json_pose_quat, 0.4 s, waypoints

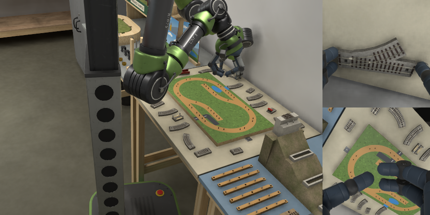R 305 -120 1127, 0 0 -100, -87 50 0, 5, tips 0 -11 129, 12 10 131, -12 10 131. L 554 387 866, 8 4 -100, -49 87 -1, 108, tips 0 64 145, 12 -59 146, -12 -63 147. Base. Camera -113 -1082 1663, 17 82 -55, 98 -17 4
{"right": {"position": [0.305, -0.120, 1.127], "rotation": [0.002, -0.502, 0.865, -0.001], "gripper": 0.005, "thumb": [0.000, -0.011, 0.129], "index": [0.012, 0.010, 0.131], "middle": [-0.012, 0.010, 0.131]}, "left": {"position": [0.554, 0.387, 0.866], "rotation": [0.044, -0.252, 0.967, 0.008], "gripper": 0.108, "thumb": [0.000, 0.064, 0.145], "index": [0.012, -0.059, 0.146], "middle": [-0.012, -0.063, 0.147]}, "base": [0.000, 0.000, 0.000]}

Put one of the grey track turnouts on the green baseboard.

{"right": {"thumb": [0.000, -0.012, 0.129], "index": [0.012, 0.010, 0.130], "middle": [-0.012, 0.010, 0.130]}, "left": {"position": [0.551, 0.379, 0.902], "rotation": [0.042, -0.254, 0.966, 0.011], "gripper": 0.090, "thumb": [0.000, 0.057, 0.146], "index": [0.012, -0.053, 0.147], "middle": [-0.012, -0.058, 0.148]}}
